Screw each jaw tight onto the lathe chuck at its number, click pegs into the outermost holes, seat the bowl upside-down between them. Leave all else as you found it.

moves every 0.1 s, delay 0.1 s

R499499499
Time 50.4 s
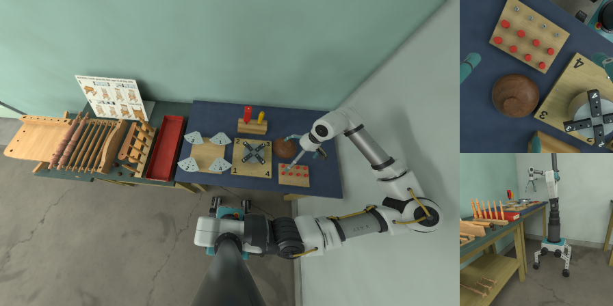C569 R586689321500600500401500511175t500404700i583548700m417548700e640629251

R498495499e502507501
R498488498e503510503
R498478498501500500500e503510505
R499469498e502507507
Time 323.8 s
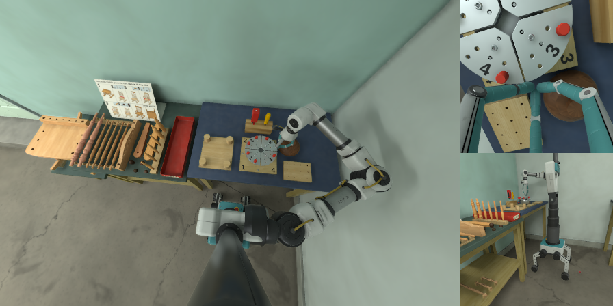C569 R577717346500600500578500563001t500491699i506503700m496501699e636651281

Rt500505500
Rt500503499i495497498m504499499
Rt500505498i492496497m507497497
Rt500505498
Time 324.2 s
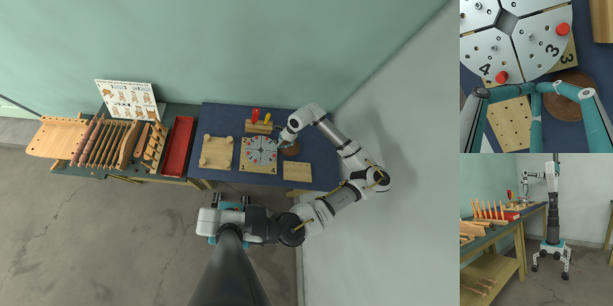C569 R577717346500600500578500563000t500493700i505503700m495502700e636651281

Rt500505498i492496497
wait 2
R499495499500501500500t500502499i496497498m504498498
R499491500500503500500t500493500i505503499m495503500
R502489503500510500500t500486500i513507499m487508500
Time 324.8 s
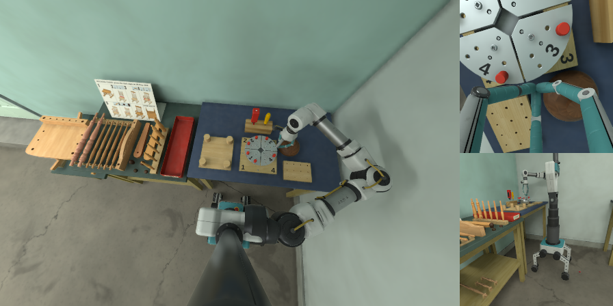C569 R577717346500600500578500563000t500493700i505503700m496502699e636651281

R505490507501520500500t500486500i514508500m486509500
R510493511501532500500
R514496515502542500500
R517499517502549500500
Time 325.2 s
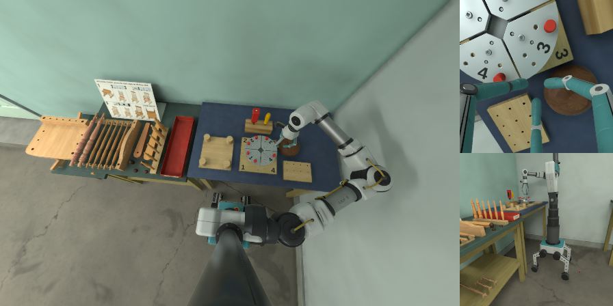C569 R579715348500600500587500549030t500478699i519510700m482511699e636650281

R518501519502552501500
R518503519502554501500e501499498
R518505519502555502500
R518506520503555502500
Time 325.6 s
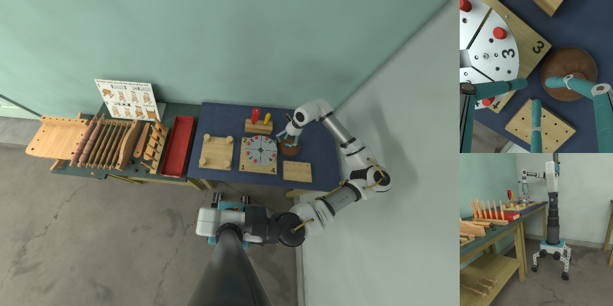C569 R584715354500600502600501496032t500478699i520511700m481511699e636650281

R518506520503555502500
R518507520502555502500
R518507519502555503500
R518508519502555503500
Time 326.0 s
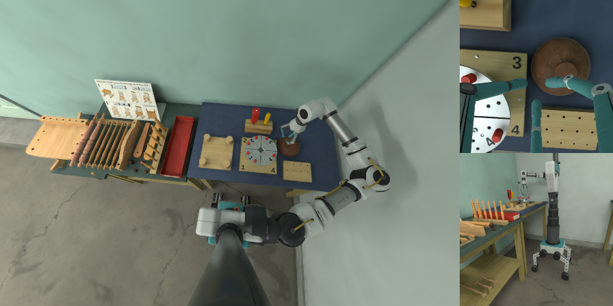C569 R590717361499600505580504441032t500478699i520511700m481511699e636651281

R518508519502555504500
R518508520502555504500
R518508520502554504500e498502504
R518508520502554504500
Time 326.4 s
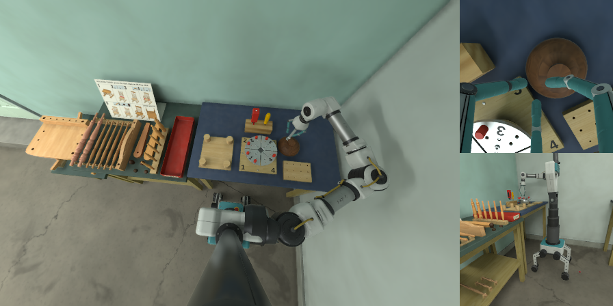C569 R596720368498600507533507406032t500478699i520511700m481511699e635653282

R518508519502554505500
R518509519502555505500
R518510519502555506500
R518509520501555506500
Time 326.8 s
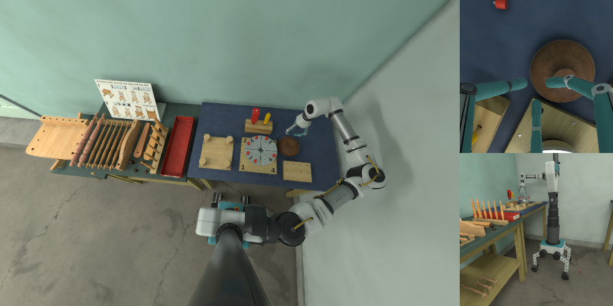C569 R602724374498600510474509404032t500478699i520511700m481511699e635653283

R518510519501555506500
R518510519501554506500
R518510519501554506500e495504508
R518510519502554507500e495503509
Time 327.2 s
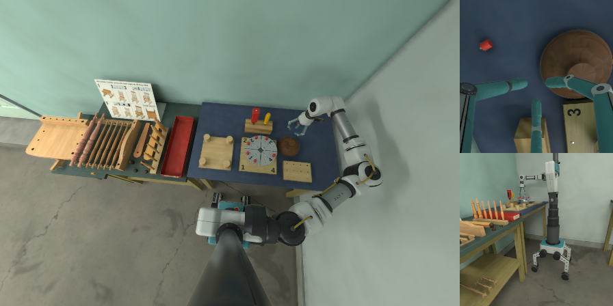C569 R608727381498599512424506435032t500478699i520511700m481511699e633655286

R518510519502554507500
R518510519501554508500
R518511520501554508500
R518511520501554509500
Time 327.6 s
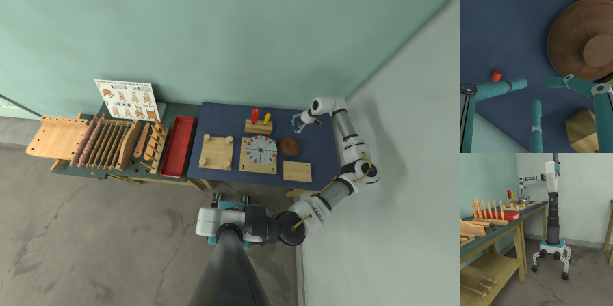C569 R614731387497599514401499488032t500478699i520511700m481511699e631656289

R518511520501554509500
R517511519501554509500
R518512519501554509500
R517513519501554509500
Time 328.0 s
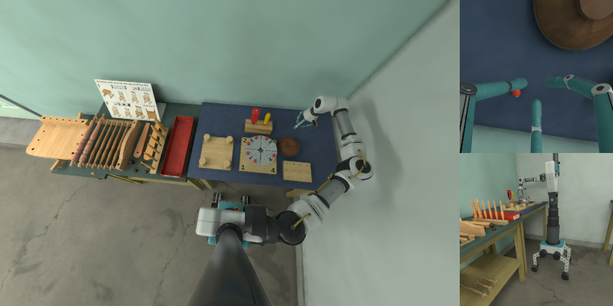C569 R620735394496599516411489545032t500478699i520511700m481511699e629659292

R517513518501553510500
R516513516501548509500
R514512515501542508500
R510510511501532506500
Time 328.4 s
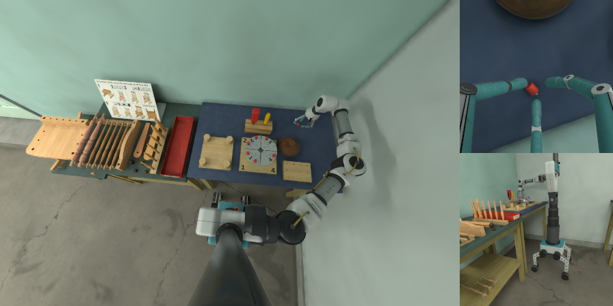C569 R626739400496598519451482585032t500478699i520511700m481511699e625661297

R506508507500522504500
R503505503500513502500
R501502501
hold
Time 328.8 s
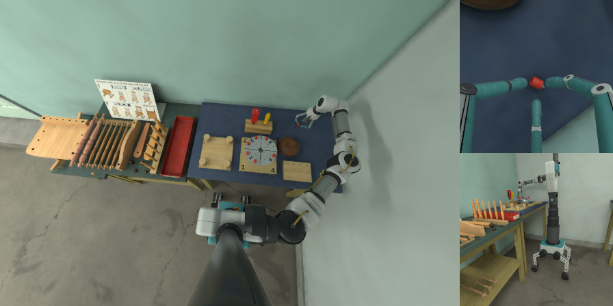C569 R629743404496598520480480596032t500478699i520511700m481511699e623663300

hold
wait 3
R498497498
hold
hold
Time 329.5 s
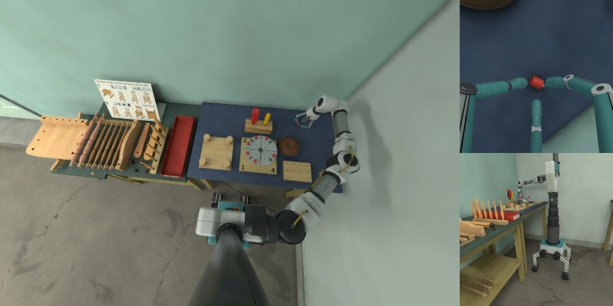C569 R629743404497598520482480596032t500478699i520511700m481511699e623663300

hold
R499503498
R499508498
R499514498
R498516498
